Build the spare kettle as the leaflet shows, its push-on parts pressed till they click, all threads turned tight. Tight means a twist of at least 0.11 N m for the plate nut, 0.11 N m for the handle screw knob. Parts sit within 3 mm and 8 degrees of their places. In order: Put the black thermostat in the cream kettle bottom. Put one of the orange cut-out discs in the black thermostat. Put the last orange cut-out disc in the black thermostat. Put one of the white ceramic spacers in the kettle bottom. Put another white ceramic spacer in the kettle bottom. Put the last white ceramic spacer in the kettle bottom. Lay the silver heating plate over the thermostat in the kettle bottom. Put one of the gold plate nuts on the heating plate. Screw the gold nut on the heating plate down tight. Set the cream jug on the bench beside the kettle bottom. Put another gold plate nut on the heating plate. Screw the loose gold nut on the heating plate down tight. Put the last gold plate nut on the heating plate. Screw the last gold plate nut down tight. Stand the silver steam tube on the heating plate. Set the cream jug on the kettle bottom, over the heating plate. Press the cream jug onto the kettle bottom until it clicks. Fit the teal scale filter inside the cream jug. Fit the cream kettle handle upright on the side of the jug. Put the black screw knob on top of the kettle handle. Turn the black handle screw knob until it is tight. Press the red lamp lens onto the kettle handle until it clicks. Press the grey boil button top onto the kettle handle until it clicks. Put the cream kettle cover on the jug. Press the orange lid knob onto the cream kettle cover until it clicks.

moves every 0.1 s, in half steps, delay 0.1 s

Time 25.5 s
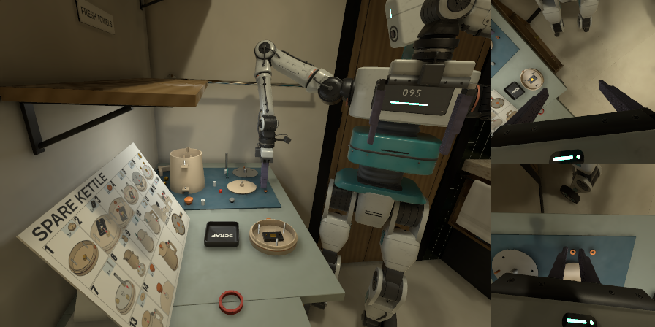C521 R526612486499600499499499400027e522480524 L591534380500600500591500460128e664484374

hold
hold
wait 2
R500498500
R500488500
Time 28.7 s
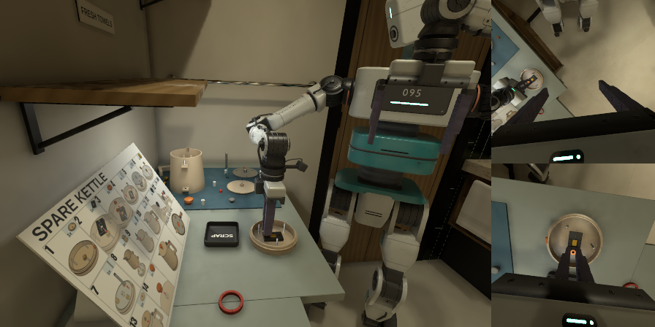C521 R522609401500600500510500400014e517549476 L591534380500600500591500460128e664484374

R500504498500498500500
R500508496
R500512498
R498512500
R498512500
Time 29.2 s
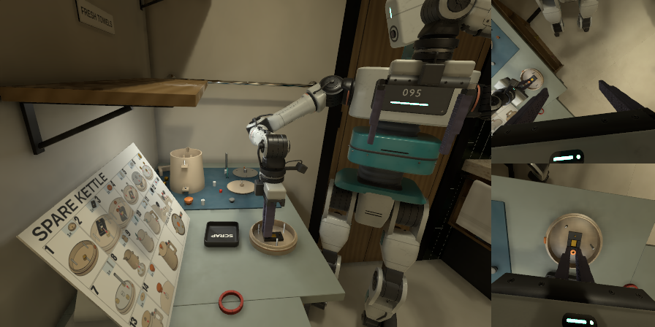C521 R522610401500600500511500401014e517549476 L591534380500600500591500460128e664484374

R500510500
hold
hold
R500504500500500500511
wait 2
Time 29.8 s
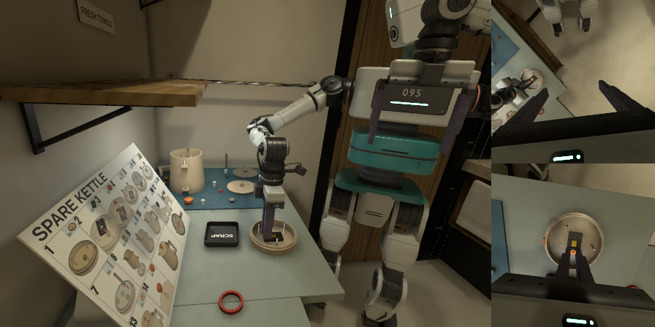C521 R522612401500600500510500401014e518550476 L591534380500600500591500460128e664484374

hold
hold
hold
R500498502
R500486502
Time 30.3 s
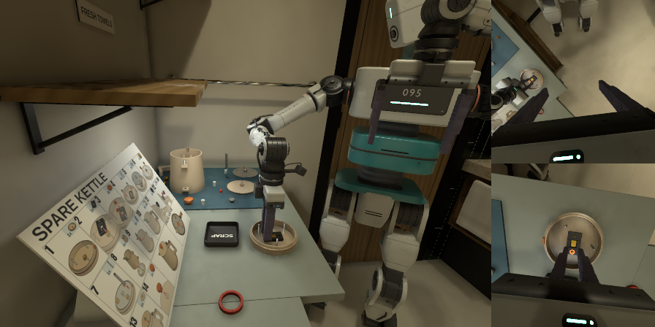C521 R522612401500600500510500401025e518550475 L591534380500600500591500460128e664484374

R502468508500494498500
R503450522502484496503
R504448546502476494500
R508460578502468492500
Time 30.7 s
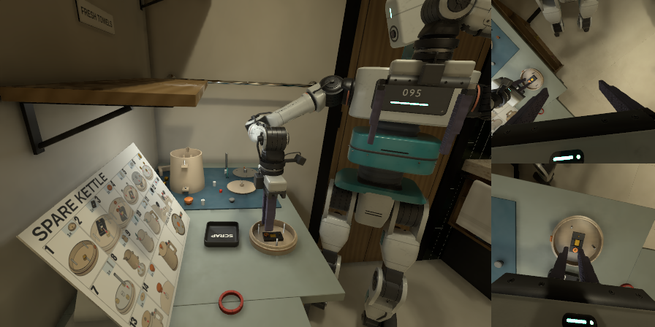C521 R522604404502600500518500402026e516547477 L591534380500600500591500460128e664484374

R509472602504464490500
R510480616505462488500e479442601
R512486620505460488500e483424603
R512492622508460490500e489406601
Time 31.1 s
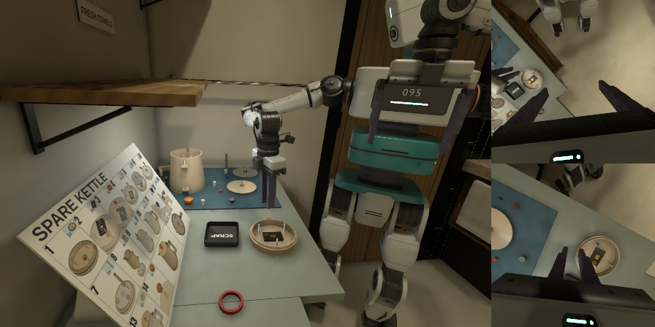C521 R524598426508600504544500410028e511538495 L591534380500600500591500460128e664484374

R510498624508460490500e498390590
R510502624508460490500e508376578
R510508622508462492500e517376561
R510514618510462492500e522384541
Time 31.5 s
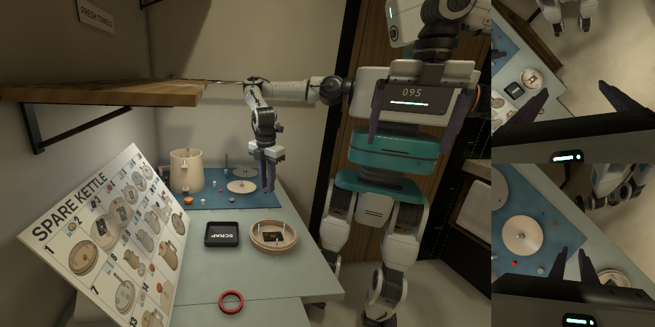C521 R526598453512599512569500428028e511514516 L591534380500600500591500460128e664484374

R507522602508466494500e521416519
R504532574508472496500
R502536544506480496500
R501534522504488498500
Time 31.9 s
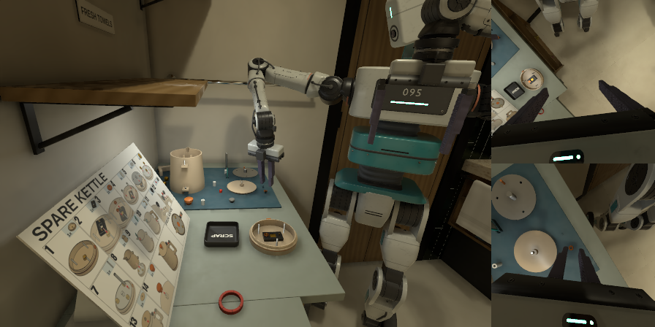C521 R528603472512597520584500446028e515496521 L591534380500600500591500460128e664483374

R500522506502494500500
R500510500
hold
hold
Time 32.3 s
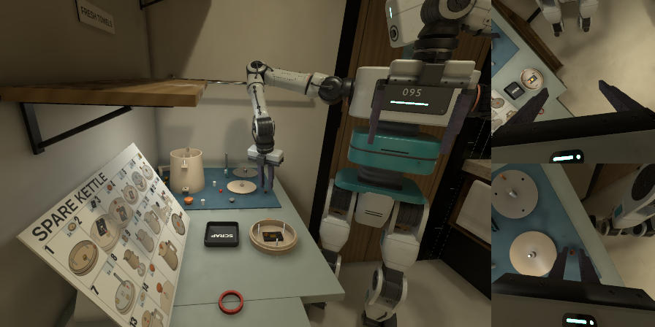C521 R528608474512597521586500449028e514499520 L591534380500600500591500460128e664483374

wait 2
R498504500
R498510500
R500516502
R500518502500500498500
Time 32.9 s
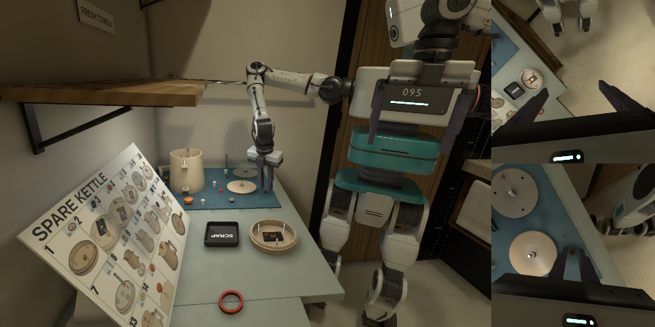C521 R528609474512597521586500449028e513499520 L591534380500600500591500460128e664483374

R500512500
R500506500500500500473
hold
hold
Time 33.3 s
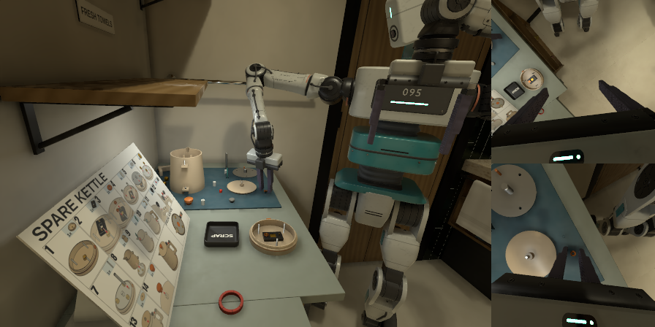C521 R528611474513597521586500449028e513501520 L591534380500600500591500460128e664483374

hold
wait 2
R500498500
R500488500
R500474498
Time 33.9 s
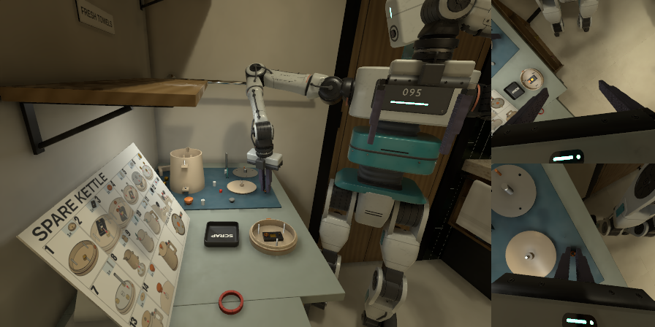C521 R528611474513597521586500449014e513501520 L591534380500600500591500460128e664483374

R501462486500502500500
R503458470
R503470440500504500500
R506488412500506500500
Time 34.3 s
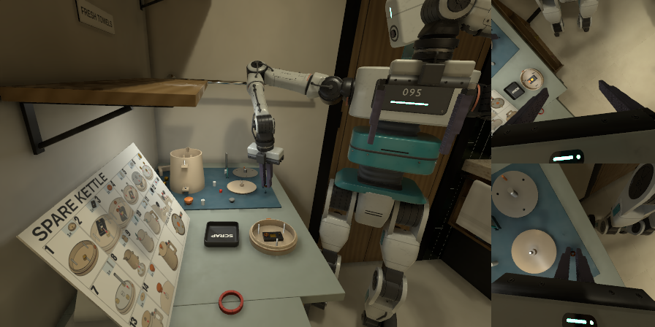C521 R528604471513597521586500449014e514499520 L591534380500600500591500460128e664483374

R507498392500506500500
R508500383500506500500
R508500379500506500500
R508500379500506502500
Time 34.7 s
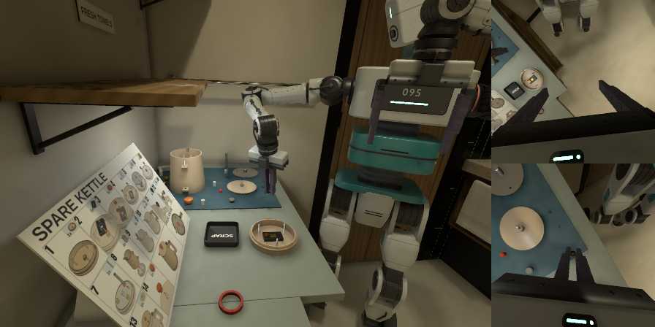C521 R529602449514597521583499445014e510528509 L591534380500600500591500460128e664483374

R510500379500506502500e510554383
R510500381498506502500e506514384
R508500385498506500500e507494392
R507502394498506500500e513492401
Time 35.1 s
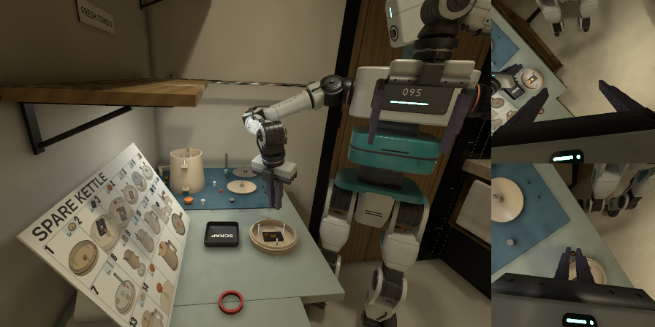C521 R531602423515597521581500441014e513542483 L591534380500600500591500460128e664483374

R504514416498506502500e518500425
R503526442
R503532472498502500500
R500528490
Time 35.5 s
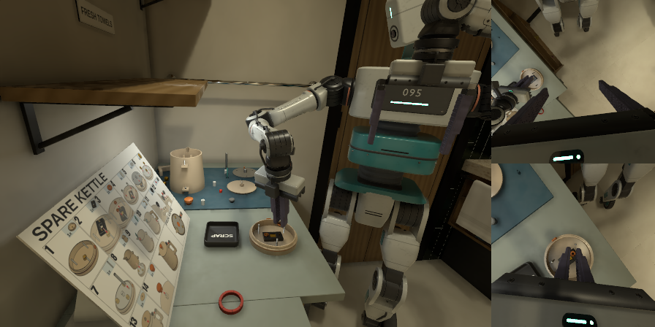C521 R532604404515597521578501438014e517542465 L591534380500600500591500460128e664483374

R500518500
hold
hold
hold
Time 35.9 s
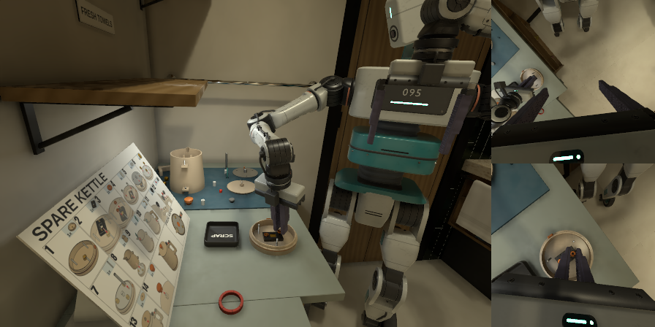C521 R533608403515597520578500437014e518543465 L591534380500600500591500460128e664484374

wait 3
R500504500
R500508500
R500512500
R500514500
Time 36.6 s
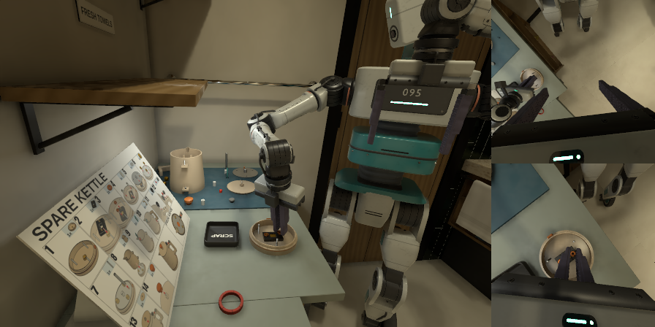C521 R533609403516597520578500437014e518544465 L591534380500600500591500460128e664484374

R500512500
R500508498498502500500
R500504498
R500504500500500500500
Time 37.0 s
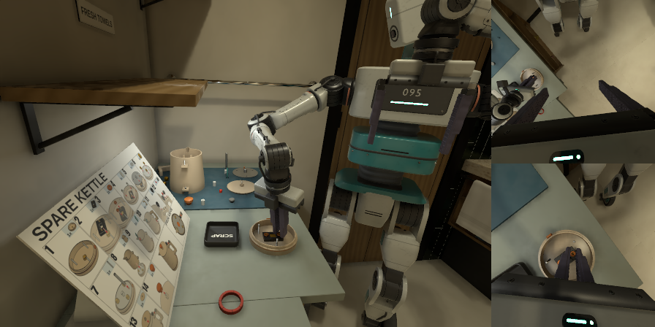C521 R532611403516597519577500437014e518545465 L591534380500600500591500460128e664484374

hold
hold
R500500500
hold
hold
hold
R500500500500500500511
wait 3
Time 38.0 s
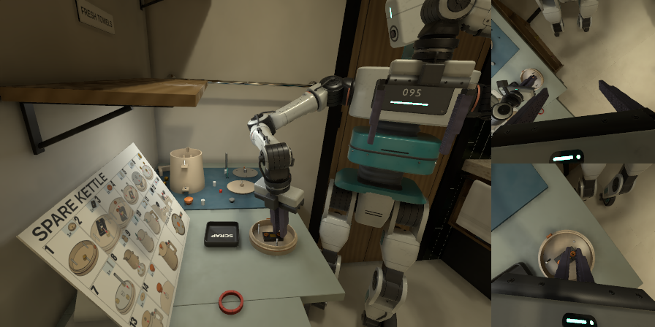C521 R532611403516597519578500437014e518545465 L591534380500600500591500460128e664484374

hold
hold
R500498500
R500488498
R496474502498506502500
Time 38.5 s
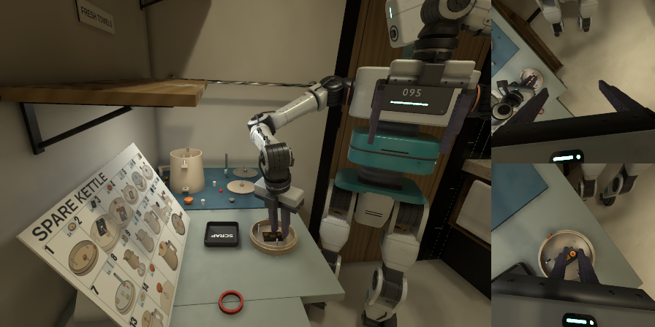C521 R532611403516597519578500437025e518544465 L591534380500600500591500460128e664484374

R489460513494516504500
R475458531490524508500
R459474556489532513500
R444490577489540515500
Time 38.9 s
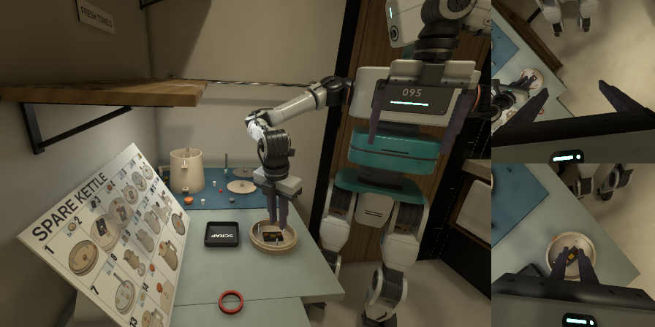C521 R530604406513598514571500429025e515542472 L591534380500600500591500460128e664484374

R432496589489544515500
R429496596489544517500
R427496598491546520500
R427494600493546522500
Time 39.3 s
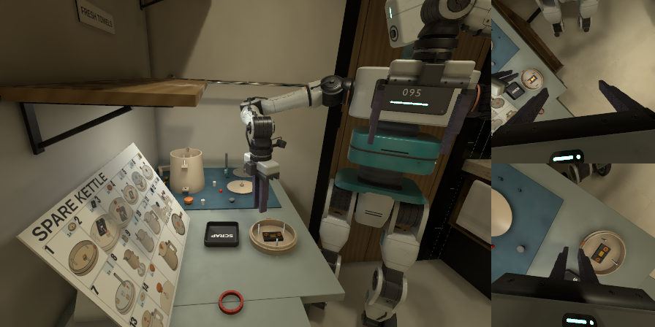C521 R516602425504600502545500411025e509532499 L591534380500600500591500460128e664484374

R425494600495546522500
R425494602497546522500
R425494604499546522500
R425494604499546522500e528418545
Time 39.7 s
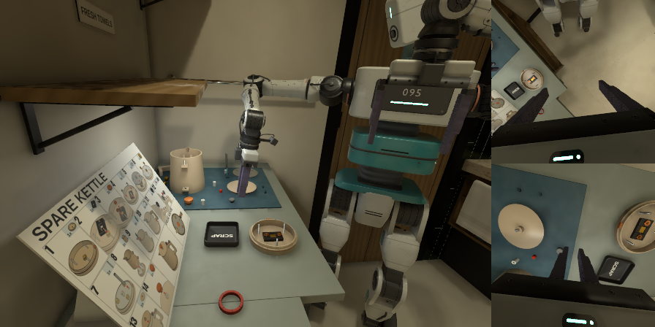C521 R500601446486599499511500401025e512509518 L591534380500600500591500460128e664484374

R427494606501546522500
R427494604505546522500
R431494601507544522500
R440498591507540520500
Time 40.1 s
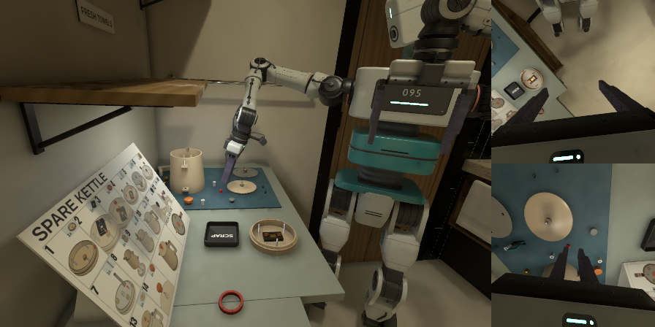C521 R484599469471595507476500403025e517494526 L591534380500600500591500460128e664484374

R455512568507534516500
R470524546507524512500
R485528523504514506500
R494522506502508504500
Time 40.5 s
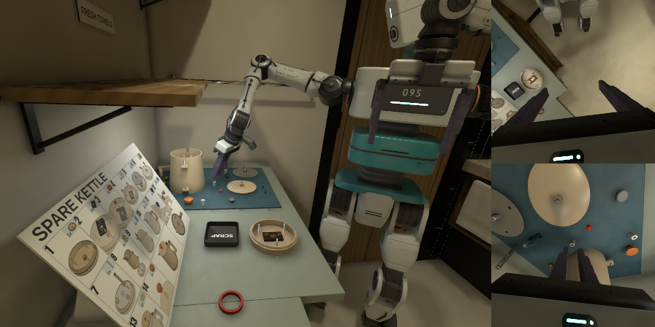C521 R473602485463591520452500412025e518493526 L591534380500600500591500460128e664484374

R500512502
R502504500
hold
hold
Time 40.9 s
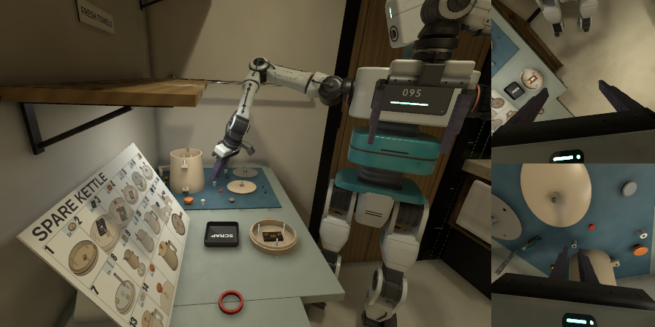C521 R473605486462590522449500414025e517495525 L591534380500600500591500460128e664484374

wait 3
R498508500
R496516500
R496518500
R498516500
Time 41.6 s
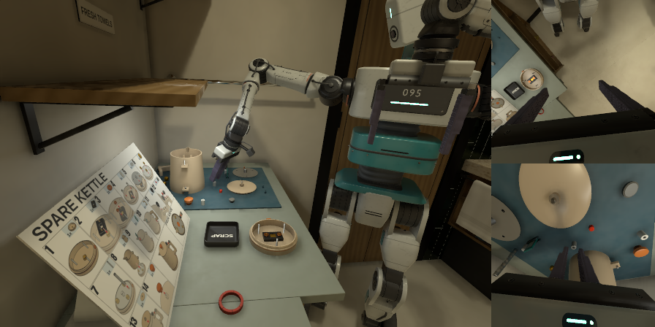C521 R473607486462590522449500414025e516496525 L591534380500600500591500460128e664484374

R500516500
R500514500
R500510500
R500504500500500500476
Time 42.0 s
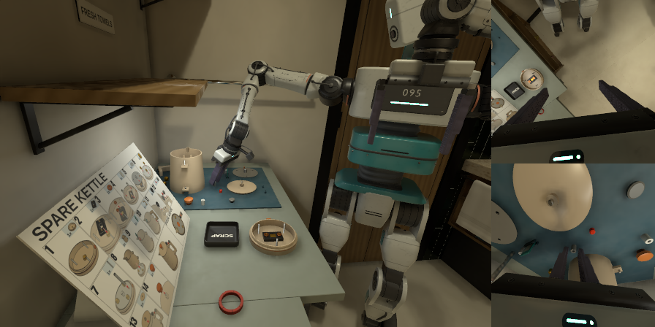C521 R472610486462590522449500414025e515499524 L591534380500600500591500460128e664484374

hold
hold
hold
hold
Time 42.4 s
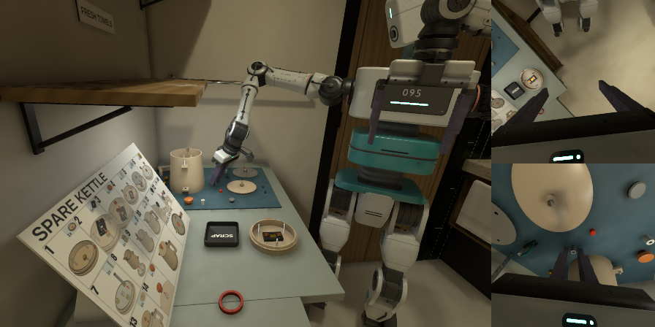C521 R472611486462590522449500414014e515499524 L591534380500600500591500460128e664484374

hold
R500498500
R500488500500498500500
R502476496500496500500
R509462486500490500500
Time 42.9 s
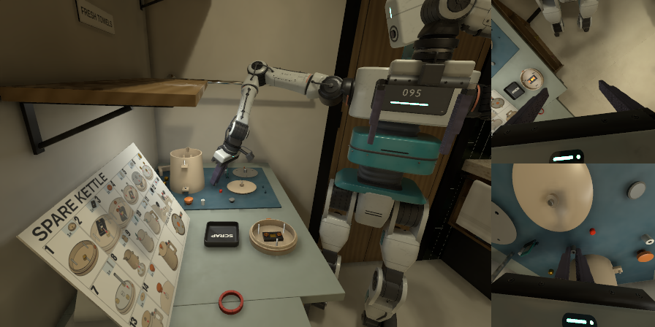C521 R472610486462590522450500414013e515498524 L591534380500600500591500460128e664484374

R521456473500482500500
R540468450500476500500
R557484429500470498500
R568492415500466498500
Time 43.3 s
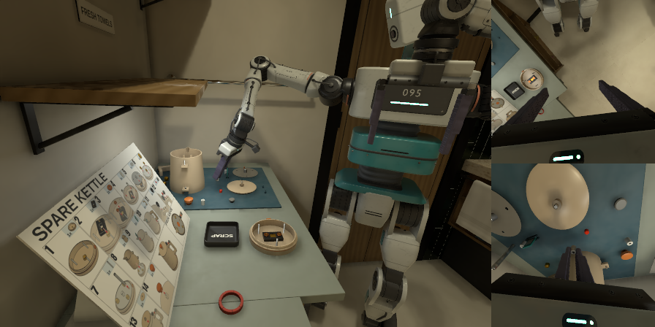C521 R477602480460590517461500408013e517494525 L591534380500600500591500460128e664484374

R574492406500462500500
R575490404500462500500
R575490404500462500500
R575492404500462500500
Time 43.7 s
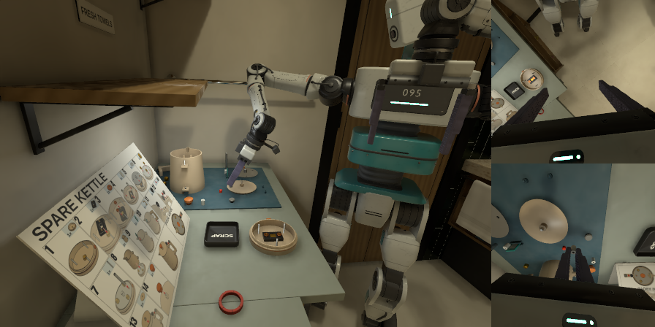C521 R493599460457590506488500401013e514503522 L591534380500600500591500460128e664484374

R577492404500462500500
R577492404500462500500
R577492404498462500500
R577490404498462500500e500580424
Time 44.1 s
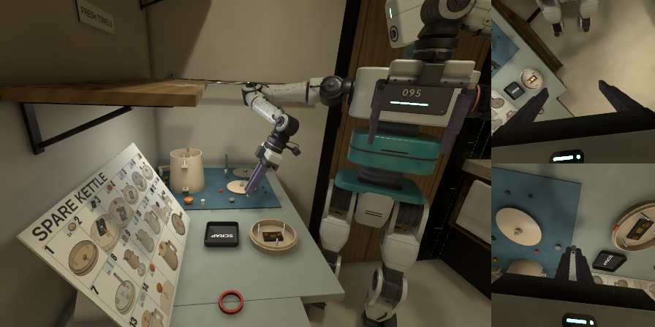C521 R510597439457590494516501401013e510522511 L591534380500600500591500460128e664484374

R577490404500462500500
R576492408500464500500
R570496418500468500500
R553508437500472500500
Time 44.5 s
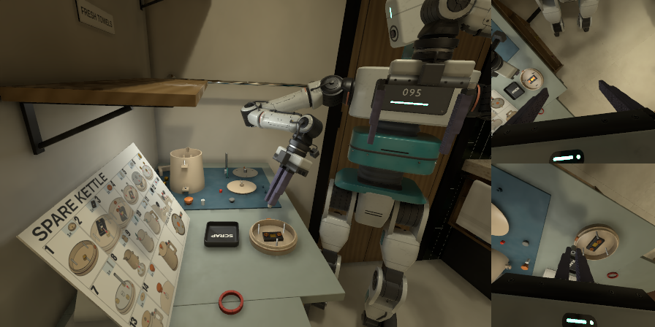C521 R527595418461590482543501410013e511539493 L591534380500600500591500460128e664483374

R536520456498478500500
R521528477498486498500
R508528492500492498500
R502516498
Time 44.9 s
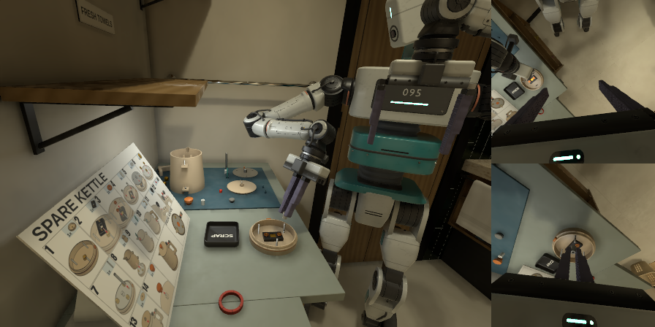C521 R535599408464590475558500418013e514546484 L591534380500600500591500460128e664483374

hold
hold
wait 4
R498504500
R498508500498500500500
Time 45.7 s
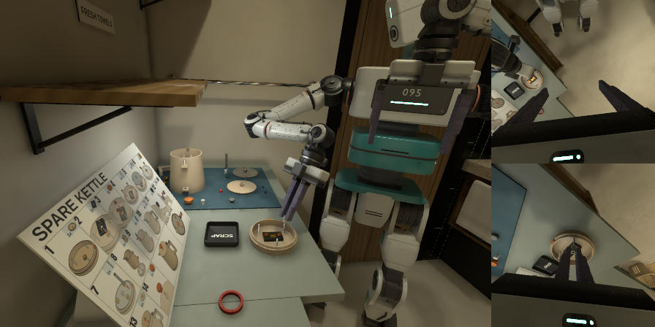C521 R536601408465590475559500419013e515546485 L591534380500600500591500460128e664484374

R500514502
R500516502
R500522500
R500526500
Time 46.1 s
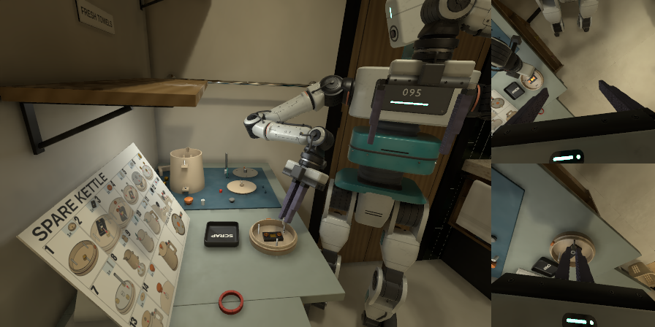C521 R535603408465590474559500419013e515547486 L591534380500600500591500460128e664484374

R500528500
R500528500
R500522500e500500500
R500514500
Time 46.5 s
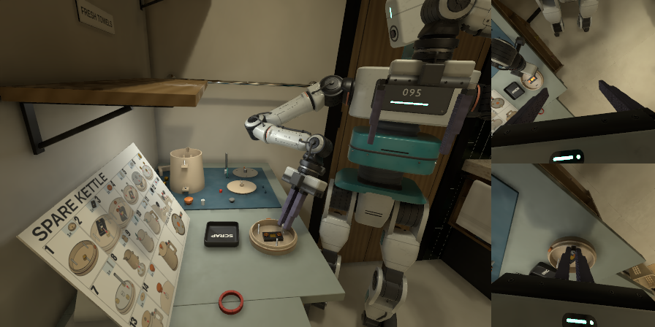C521 R535609408465590474559500419013e516549487 L591534380500600500591500460128e664484374

R500508500
hold
hold
R500500500500500500500
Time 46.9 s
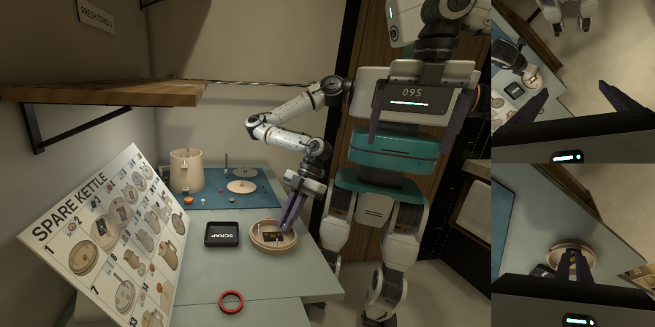C521 R535611408464590474559500419013e516548487 L591534380500600500591500460128e664483374

hold
hold
hold
R500500500500500500510
R500500500500500500505
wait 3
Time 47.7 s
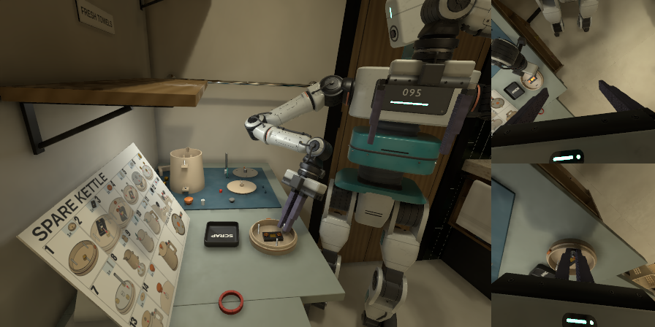C521 R535611408464590474559500419013e516548487 L591534380500600500591500460128e664484374

hold
hold
R500492500
R500480500502500500508
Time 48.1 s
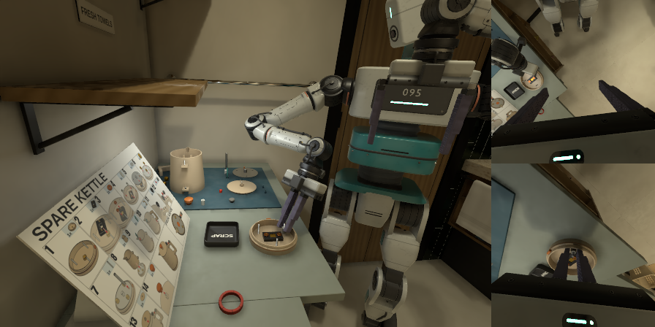C521 R535611408464590474559500419018e516548487 L591534380500600500591500460128e664484374

R496460508502508498500
R491440518502520496500
R478442543502530498500
R467460570502534498500
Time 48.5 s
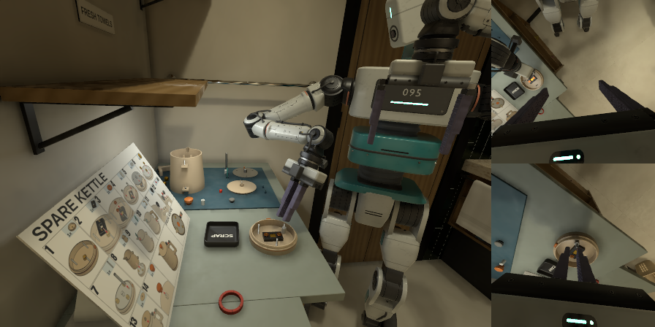C521 R534601411464591478550499414025e515546486 L591534380500600500591500460128e664484374

R454480592502538496500
R447494607502542494500
R447502613502542494500
R448502615504542496500
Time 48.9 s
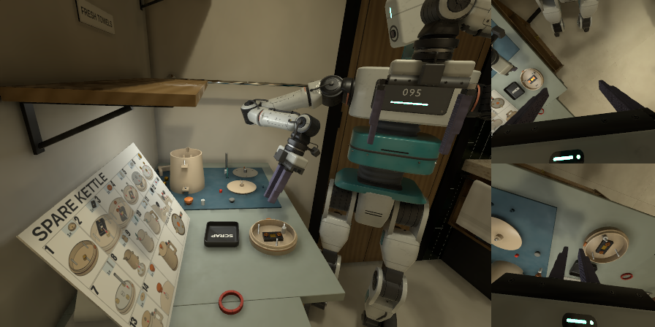C521 R524597432462592490523499403026e511536500 L591534380500600500591500460128e664484374

R450500615502544496500
R452500615502544494500
R452500615502542494500e529362559
R452498615500542494500e543372552
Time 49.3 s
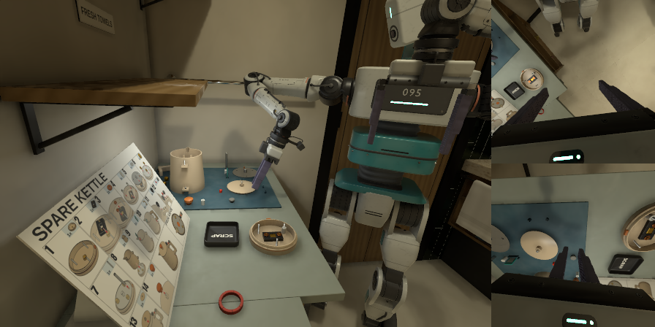C521 R513597457465593503491500400026e512510518 L591534380500600500591500460128e664484374

R452498615500542494500
R452500615500542496500
R451500613498544496500
R449500611498544494500
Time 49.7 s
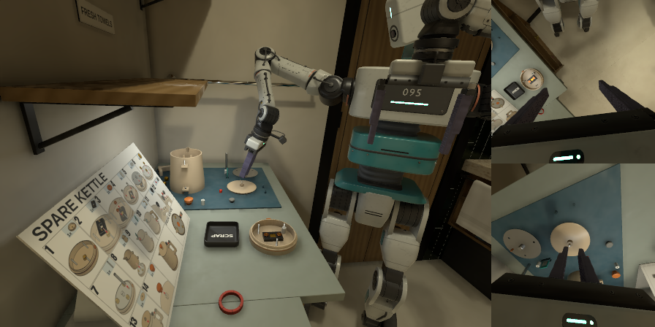C521 R502597482471595513459500409026e522485528 L591534380500600500591500460128e664483374

R447500611498546494500
R445502607498546496500
R443502601498544496500
R447504597498542496500
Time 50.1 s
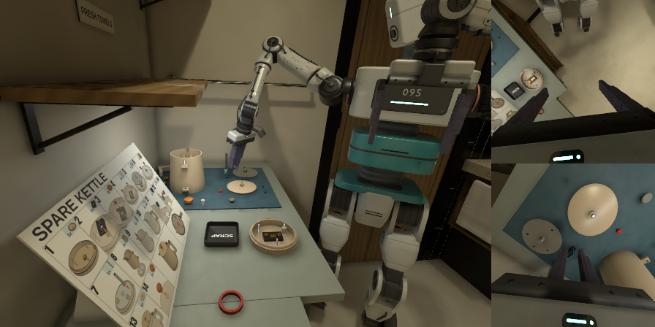C521 R491598505480596519431500428026e530474532 L591534380500600500591500460128e664484374

R458516576498536498500
R471530554498528498500
R485536529500520498500
R496532510500512500500
